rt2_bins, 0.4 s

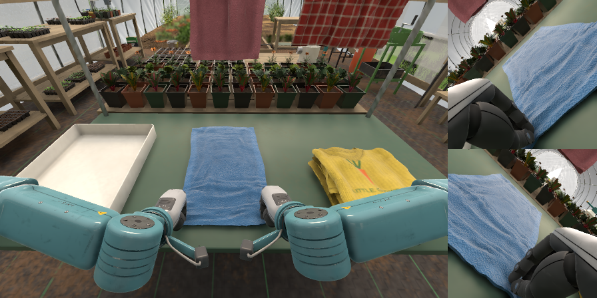R 453 -103 27, 16 0 -99, 99 0 16, 0, tips 13 43 122, 22 50 125, 4 54 123. L 445 102 25, 17 0 -99, -99 0 -17, 0, tips 14 -43 123, 19 -53 125, 5 -50 125. Base. Head 0 40. Camera 207 0 448, 77 0 -64, 0 -100 0

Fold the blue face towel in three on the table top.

0 141 128 136 128 154 128 190 128 121 129 129 134 129 128 133 129 142 128 136 128 156 128 191 128 135 129 128 122 128 127 122 127 128 128 128 128 128
